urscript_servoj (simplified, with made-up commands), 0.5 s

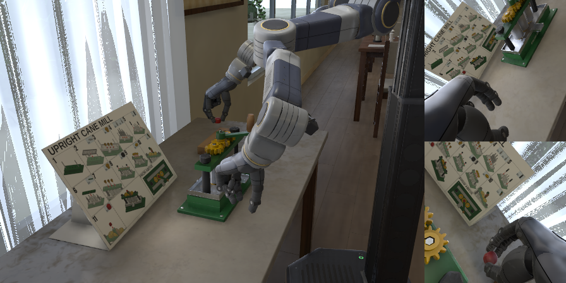R joints 12 54 -81 89 21 -79 62, 504 40 199, 0 0 -100, 98 18 0, 14, tips 15 31 124, 24 61 126, 6 60 126, -10 43 56, -22 42 51. L joints 40 80 103 48 -65 -101 -136, 378 582 202, 0 0 -100, -69 72 0, 34, tips 15 -23 124, 23 -72 125, 6 -71 125, -10 -40 66, -21 -39 60. Torso joints 678. Base. Camera 328 1286 622, 15 -92 -37, -99 -14 -3
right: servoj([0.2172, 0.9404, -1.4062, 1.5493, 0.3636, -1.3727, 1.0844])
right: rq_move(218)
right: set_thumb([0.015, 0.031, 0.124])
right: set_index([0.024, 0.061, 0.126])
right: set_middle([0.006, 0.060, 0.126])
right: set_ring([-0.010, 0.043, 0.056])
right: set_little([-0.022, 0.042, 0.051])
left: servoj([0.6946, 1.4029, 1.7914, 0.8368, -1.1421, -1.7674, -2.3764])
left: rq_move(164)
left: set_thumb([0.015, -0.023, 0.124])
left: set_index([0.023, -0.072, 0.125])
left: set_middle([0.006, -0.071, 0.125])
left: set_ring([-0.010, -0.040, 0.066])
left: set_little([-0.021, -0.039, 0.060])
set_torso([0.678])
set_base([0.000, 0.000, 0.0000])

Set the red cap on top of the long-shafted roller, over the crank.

right: servoj([-0.1797, 1.0756, -1.2806, 1.3463, 0.4090, -1.4831, 1.2182])
right: rq_move(255)
right: set_thumb([0.016, 0.044, 0.121])
right: set_index([0.023, 0.054, 0.124])
right: set_middle([0.006, 0.054, 0.123])
left: servoj([0.6918, 1.4048, 1.7910, 0.8415, -1.1427, -1.7696, -2.3775])
left: rq_move(165)
left: set_index([0.024, -0.072, 0.125])
left: set_little([-0.022, -0.040, 0.059])
set_base([0.000, 0.000, -0.0005])
